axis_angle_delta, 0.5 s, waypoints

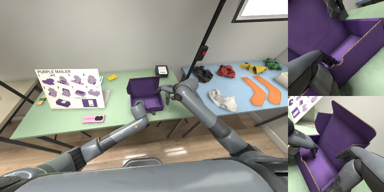R 518 -161 126, -1 13 -99, 85 52 6, 96, tips 17 -10 123, 29 106 123, 6 104 125, -18 103 121. L 493 -16 15, 4 0 -100, -100 7 -4, 96, tips 17 10 123, 29 -103 125, 6 -108 124, -18 -103 121. Base. Head -4 52. Camera 122 -6 662, 62 -4 -79, -7 -100 0

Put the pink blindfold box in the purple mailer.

right position: -2.4 -6.6 1.0; rotation: -0.53 -0.06 0.84 4.0; gripper: 9.5; thumb: 0.0 0.1 0.0; index: 0.0 -0.3 0.1; middle: 0.0 0.0 0.0; ring: 0.0 0.0 0.0
left position: -0.1 0.2 -1.3; rotation: 0.06 1.00 -0.01 2.5; gripper: 8.3; thumb: 0.0 -0.1 0.0; index: 0.0 0.1 0.0; middle: 0.0 0.9 0.2; ring: 0.0 0.1 0.0
